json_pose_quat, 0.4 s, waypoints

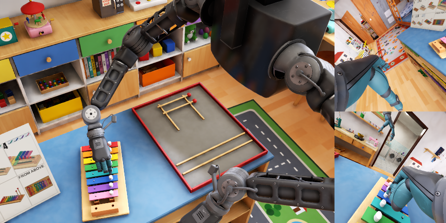R 511 -111 75, 1 34 -94, 26 91 33, 0, tips 21 44 80, 17 48 125, 6 44 75, -10 40 66. L 429 319 239, 0 0 -100, -100 0 0, 96, tips 15 12 123, 21 -106 124, 4 -106 125, -13 -107 122. Camera 716 664 1171, -36 -61 -71, -86 50 1
{"right": {"position": [0.511, -0.111, 0.075], "rotation": [0.018, -0.129, -0.977, -0.171], "gripper": 0.000, "thumb": [0.021, 0.044, 0.080], "index": [0.017, 0.048, 0.125], "middle": [0.006, 0.044, 0.075], "ring": [-0.010, 0.040, 0.066]}, "left": {"position": [0.429, 0.319, 0.239], "rotation": [0.000, 0.707, -0.707, -0.001], "gripper": 0.096, "thumb": [0.015, 0.012, 0.123], "index": [0.021, -0.106, 0.124], "middle": [0.004, -0.106, 0.125], "ring": [-0.013, -0.107, 0.122]}}

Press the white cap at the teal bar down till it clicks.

{"right": {"position": [0.502, -0.136, 0.076], "rotation": [0.019, -0.129, -0.977, -0.171], "thumb": [0.021, 0.045, 0.081], "ring": [-0.010, 0.041, 0.066]}}
